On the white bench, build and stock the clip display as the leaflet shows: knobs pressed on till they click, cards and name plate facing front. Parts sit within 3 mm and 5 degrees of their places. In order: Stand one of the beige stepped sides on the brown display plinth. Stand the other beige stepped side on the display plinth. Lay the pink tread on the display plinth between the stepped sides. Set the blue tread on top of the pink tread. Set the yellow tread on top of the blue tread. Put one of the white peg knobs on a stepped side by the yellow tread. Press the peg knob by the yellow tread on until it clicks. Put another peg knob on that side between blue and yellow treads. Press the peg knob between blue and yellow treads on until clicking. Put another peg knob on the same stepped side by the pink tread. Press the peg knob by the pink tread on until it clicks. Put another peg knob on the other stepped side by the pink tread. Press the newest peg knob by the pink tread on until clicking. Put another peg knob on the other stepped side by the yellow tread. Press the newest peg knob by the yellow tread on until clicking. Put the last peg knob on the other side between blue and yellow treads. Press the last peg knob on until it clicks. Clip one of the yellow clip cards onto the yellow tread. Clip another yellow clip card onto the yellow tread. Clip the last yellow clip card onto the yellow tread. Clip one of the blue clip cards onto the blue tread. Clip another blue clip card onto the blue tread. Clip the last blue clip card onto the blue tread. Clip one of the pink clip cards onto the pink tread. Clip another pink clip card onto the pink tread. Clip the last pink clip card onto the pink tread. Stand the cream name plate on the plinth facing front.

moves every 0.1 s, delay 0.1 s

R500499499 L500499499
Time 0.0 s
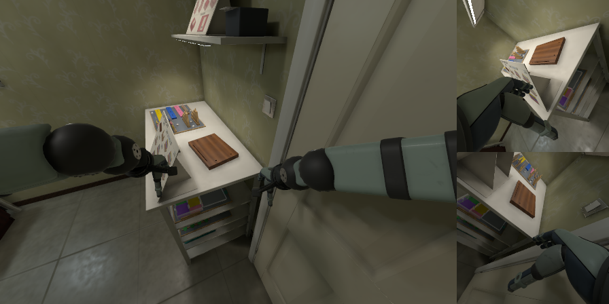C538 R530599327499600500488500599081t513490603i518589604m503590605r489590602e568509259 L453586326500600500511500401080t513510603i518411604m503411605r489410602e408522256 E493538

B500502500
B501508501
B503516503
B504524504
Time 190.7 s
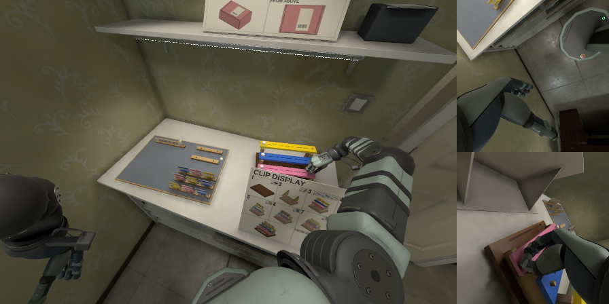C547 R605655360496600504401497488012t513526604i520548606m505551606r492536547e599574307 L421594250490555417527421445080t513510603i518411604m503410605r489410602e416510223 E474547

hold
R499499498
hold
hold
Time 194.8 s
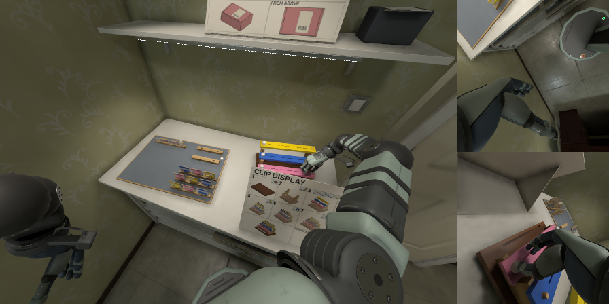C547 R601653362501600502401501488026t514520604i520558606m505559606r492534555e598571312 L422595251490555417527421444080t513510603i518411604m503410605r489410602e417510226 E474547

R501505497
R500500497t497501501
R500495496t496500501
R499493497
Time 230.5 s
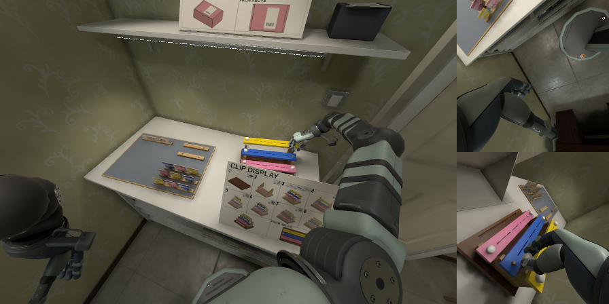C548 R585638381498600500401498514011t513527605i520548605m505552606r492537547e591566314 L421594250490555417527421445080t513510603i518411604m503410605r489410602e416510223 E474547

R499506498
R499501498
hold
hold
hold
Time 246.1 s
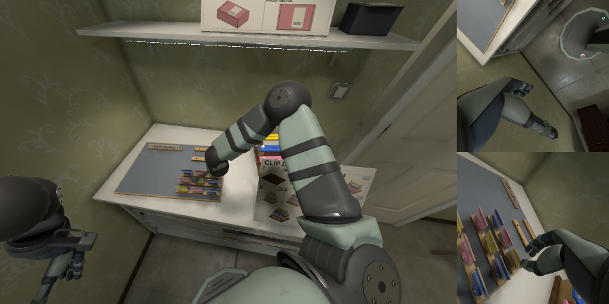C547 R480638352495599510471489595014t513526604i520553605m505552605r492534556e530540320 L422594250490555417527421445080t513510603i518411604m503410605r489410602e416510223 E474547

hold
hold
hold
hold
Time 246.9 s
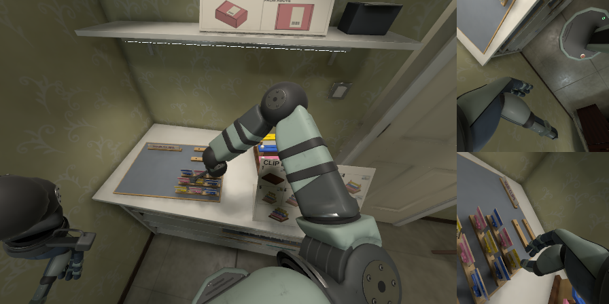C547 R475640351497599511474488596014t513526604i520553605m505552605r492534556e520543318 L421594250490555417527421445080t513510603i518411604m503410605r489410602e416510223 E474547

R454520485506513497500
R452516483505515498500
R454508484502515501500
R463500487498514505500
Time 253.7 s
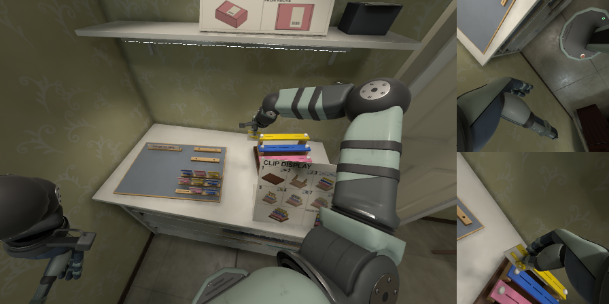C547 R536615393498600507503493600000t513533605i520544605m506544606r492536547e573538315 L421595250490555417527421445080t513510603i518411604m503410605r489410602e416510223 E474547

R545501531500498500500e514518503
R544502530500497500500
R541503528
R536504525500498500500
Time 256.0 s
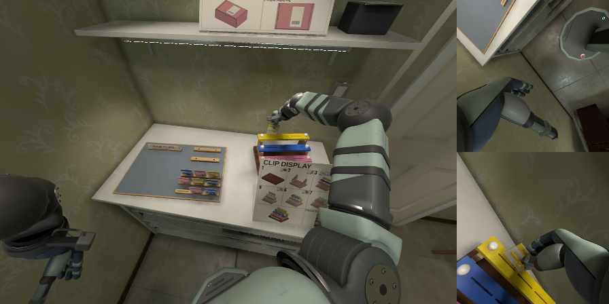C548 R560623411501600506495494600000t513533605i520545605m506544606r492536547e575550319 L421594250490555417527421445080t513510603i518411604m503410605r489410602e416510223 E474547

R496505499499496496500m499494497
R497504499500497496500
R498501498
hold
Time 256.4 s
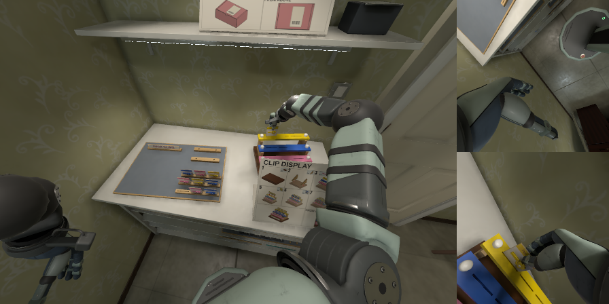C548 R559625411507600506489495599000t513533605i520545605m505543606r492536547e573550320 L421594250490555417527421445080t513510603i518411604m503410605r489410602e416510223 E474547

R499499498500500500500
hold
hold
hold
R501499499500498500500
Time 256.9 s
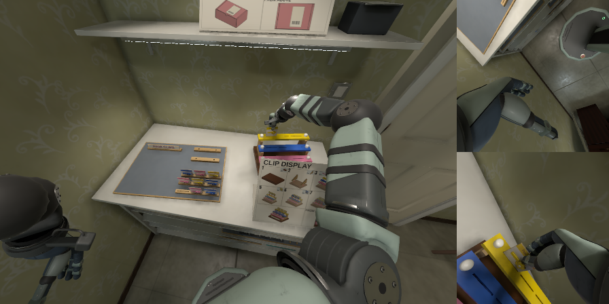C548 R558625411507600505489495599000t513533605i520545605m505543606r492536547e573550321 L421594250490555417527421445080t513510603i518411604m503410605r489410602e416510223 E474547

hold
R501499499500499500500
hold
hold
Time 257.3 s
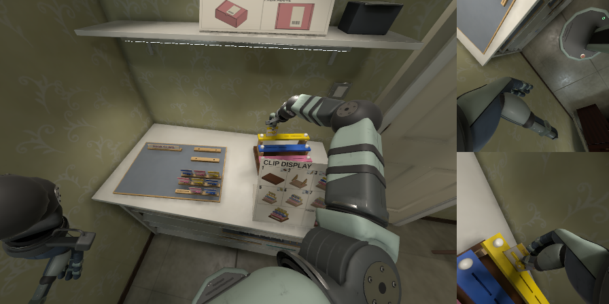C548 R559625412506600505487495599000t513533605i520545605m505543606r492536547e573551321 L421594250490555417527421445080t513510603i518411604m503410605r489410602e416510223 E474547

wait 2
R500499498
R500500498
hold
R499500499
R499500499
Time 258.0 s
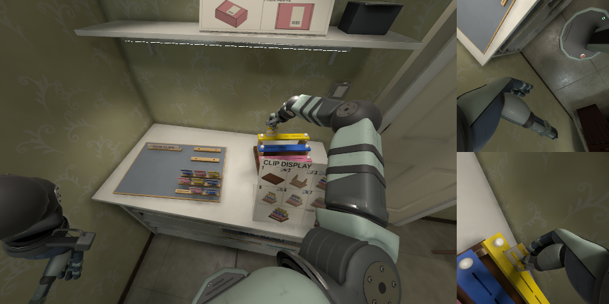C548 R559626412506600505487495599000t513533605i520545605m505543606r492536547e573551321 L421594250490555417527421445080t513510603i518411604m503410605r489410602e416510223 E474547

hold
R499499499
R498499499
hold
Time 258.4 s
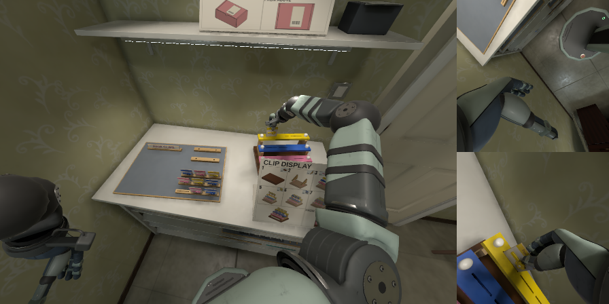C548 R559626412506600505487495599000t513533605i520545605m505543606r492536547e572551321 L421594250490555417527421445080t513510603i518411604m503410605r489410602e416510223 E474547

R498500498
R499501498500500501500
R501501497500500502500
R503501497501500503500
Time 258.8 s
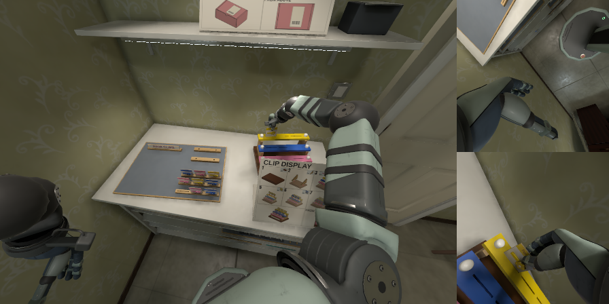C548 R558627412505600505487495599000t513533605i520545605m505543606r492536547e573552321 L421594250490555417527421445080t513510603i518411604m503410605r489410602e416510223 E474547

R503501497501500504500
R502501497501500503500
R501501498501500503500
hold
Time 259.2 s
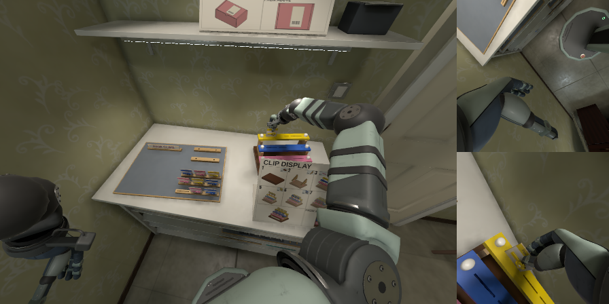C547 R559628411501600507487493599000t513533605i520545605m505543606r492536547e576553320 L421594250490555417527421445080t513510603i518411604m503410605r489410602e416510223 E474547

hold
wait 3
Rt500504499i500499500m500497499
Rt500501500i500499500m500499500
Rt500499500i500501500m500501500
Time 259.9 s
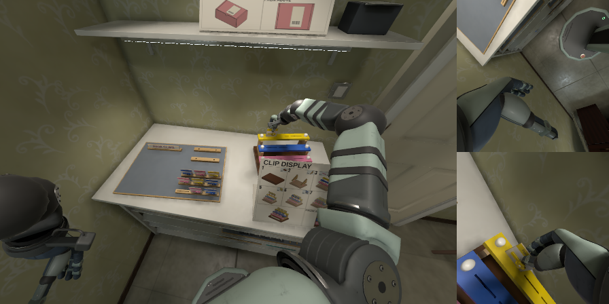C548 R559628411499600507487493599000t513533605i520546605m505544606r492536547e576553320 L421594250490555417527421445080t513510603i518411604m503410605r489410602e416510223 E474547

hold
Rt500499500i500502500m500501500
Ri500502500m500502500
Rt500495500i500505500m500505500
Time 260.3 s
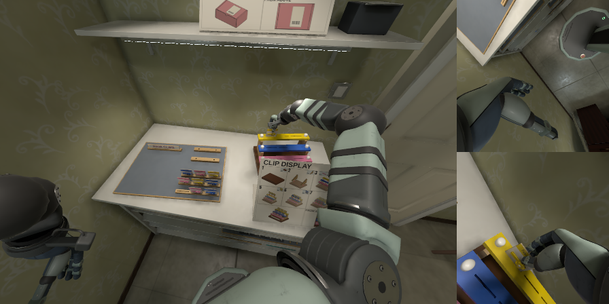C548 R559628411499600507487493599002t513531605i520547605m505545606r492536547e576553320 L421594250490555417527421445080t513510603i518411604m503410605r489410602e416510223 E474547

Rt500494500i500505500m500508500r500499504
Rt500495500
Rm500504500r500499505
Rm500501499r500499504
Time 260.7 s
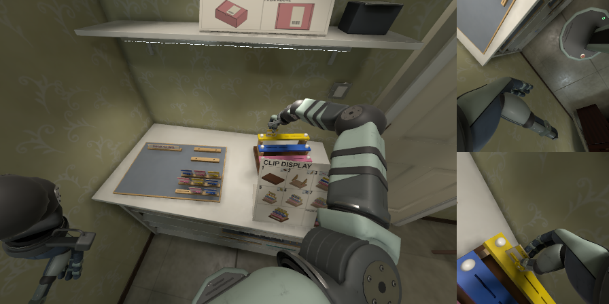C548 R559628411499600507487493599013t513526605i520552605m505552606r492535551e576553320 L421594250490555417527421445080t513510603i518411604m503410605r489410602e416510223 E474547

Rr500499504
hold
hold
hold
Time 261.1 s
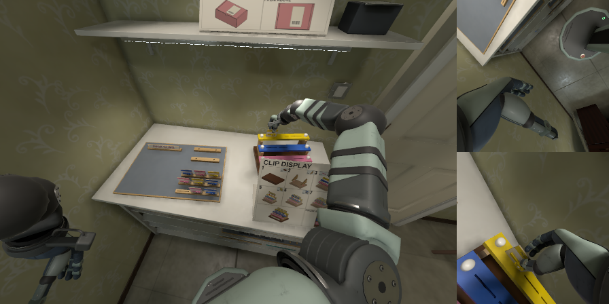C548 R559628411499600507487493599014t513526605i520552605m505553605r492534555e576553320 L421594250490555417527421445080t513510603i518411604m503410605r489410602e416510223 E474547

hold
R500499499
R500499501
R499498502
R499499501
R500499501
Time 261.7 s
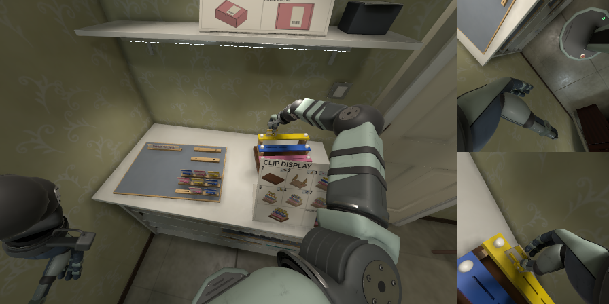C548 R559628413499600507487493599014t513526605i520552605m505553605r492534555e575554321 L421594250490555417527421445080t513510603i518411604m503410605r489410602e416510223 E474547

hold
R499498499
hold
hold
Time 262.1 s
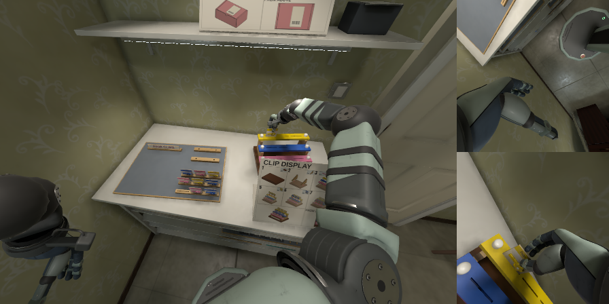C548 R559628413499600507487493599014t513526605i520552605m505553605r492534555e575554321 L421594250490555417527421445080t513510603i518411604m503410605r489410602e416510223 E474547

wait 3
R500499499
hold
R499499499
R499499500
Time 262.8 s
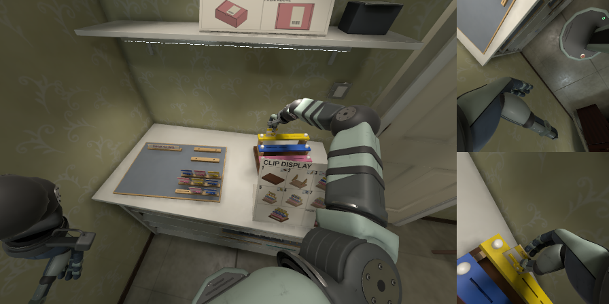C548 R559628413499600507487493599014t513526605i520552605m505553605r492534555e575554321 L421594250490555417527421445080t513510603i518411604m503410605r489410602e416510223 E474547

hold
hold
R500498498
hold
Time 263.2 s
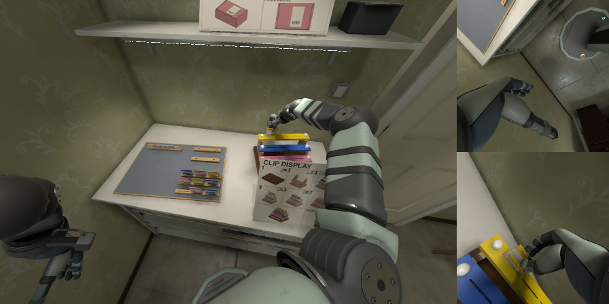C548 R559628414499600507487493599014t513526605i520552605m505553605r492534555e574555321 L421594250490555417527421445080t513510603i518411604m503410605r489410602e416510223 E474547

hold
hold
R502502494
R503503491500501499500
R502493493
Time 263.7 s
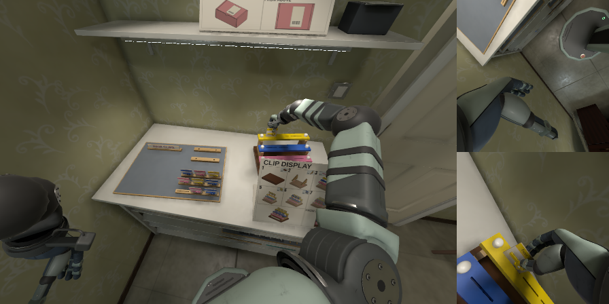C548 R560629412500600507488493599014t513526605i520552605m505553605r492534555e576554320 L421594250490555417527421445080t513510603i518411604m503410605r489410602e416510223 E474547

R499481496
R489479492
R478483486500501500500
R467490478500502500500
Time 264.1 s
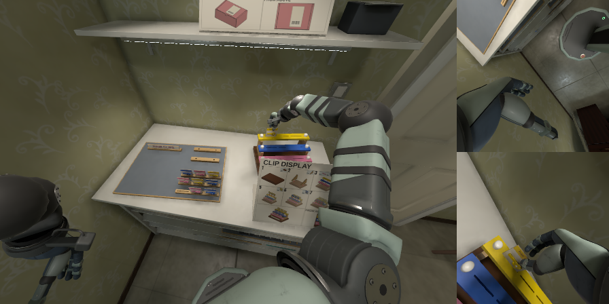C548 R556622409500600507489493599014t513526605i520552605m505553605r492534555e576548318 L421594250490555417527421445080t513510603i518411604m503410605r489410602e416510223 E474547

R458496473501503500500e496489497
R454499472501503500500
R455500471501503500500
R455501472501503501500
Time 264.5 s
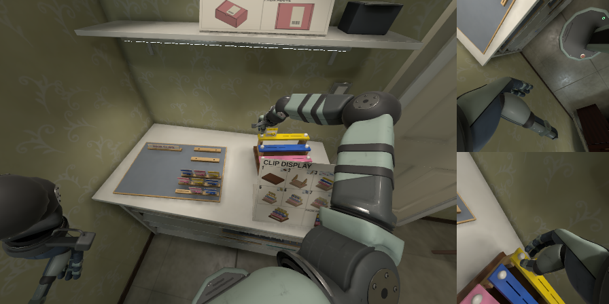C547 R537622397500600508493492599014t513526605i520552605m505553605r492534555e573543317 L421594250490555417527421445080t513510603i518411604m503410605r489410602e416510223 E474547

R455502472
R455504472500502500500
R456506472501503500500
R455508472501503500500
